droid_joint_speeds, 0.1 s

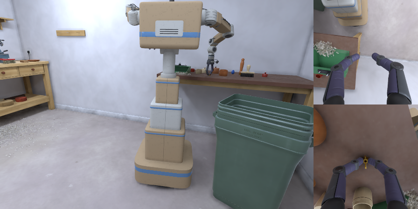R joints 73 45 -98 77 -68 -7 -11, 401 -380 876, 0 0 -100, -68 73 0, 9, tips 0 -14 146, 0 12 146. L joints 112 27 -100 109 -84 18 81, 365 200 1111, 0 1 -100, 1 100 1, 30, tips 0 23 146, 0 -23 147. Torso joints 617. Base. Camera -1382 -107 1116, 94 13 -32, 15 -99 2

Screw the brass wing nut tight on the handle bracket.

[0.00, 0.00, 0.00, 0.00, 0.00, 0.00, 0.00, 1.00, 0.000, 0.000, 0.000, 0.000, 0.000, 0.000, 0.00, 0.00, 0.00, 0.00, 0.00, 0.00, 0.00, 0.76, 0.000, 0.000, 0.000, 0.000, 0.000, 0.000, 0.000, 0.000, 0.000, 0.00]
